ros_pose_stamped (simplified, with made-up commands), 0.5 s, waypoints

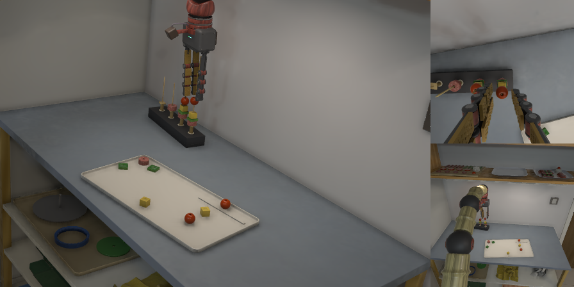R 813 229 154, 5 1 -100, 12 -99 -1, 33. Base. Camera 134 -1196 691, 43 81 -40, 90 -42 12
pose: {position: {x: 0.8131, y: 0.2291, z: 0.1541}, orientation: {x: -0.998, y: -0.058, z: -0.027, w: 0.005}}
gripper: {position: 0.0325}
base: {forward: 0.0000, left: 0.0000, turn_left: 0.000}

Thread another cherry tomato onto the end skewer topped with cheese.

pose: {position: {x: 0.8128, y: 0.2292, z: 0.1563}, orientation: {x: -0.998, y: -0.058, z: -0.019, w: 0.003}}
gripper: {position: 0.0095}
base: {forward: -0.0001, left: 0.0001, turn_left: 0.000}
